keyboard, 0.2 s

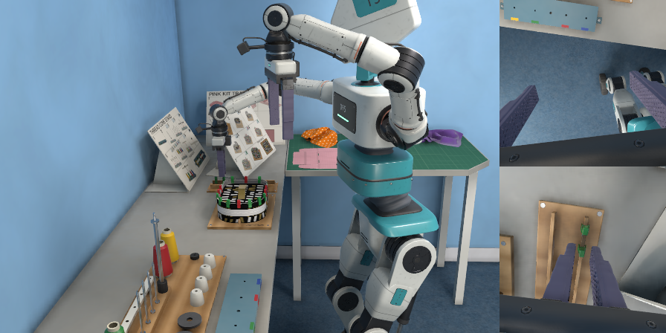R -146 729 1980, 0 100 0, 10 0 99, 21. L 63 327 1197, 0 100 0, -18 0 98, 128. Base. Camera 790, -1 34 94, 100 4 0

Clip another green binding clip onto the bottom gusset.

R> f11
